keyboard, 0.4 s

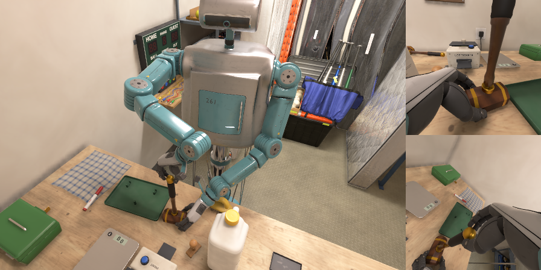R -115 636 519, 0 100 0, -87 0 49, 29, tips 15 24 124, 24 69 125, 6 69 125. L -90 896 512, -65 74 16, 24 0 97, 49, tips 15 -13 125, 21 -77 126, 4 -78 126. Base. Camera 1829, 0 64 77, 100 -1 0

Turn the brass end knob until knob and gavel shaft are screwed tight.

R> q24 z3 index 0 1 0 middle 0 1 0 L> x15
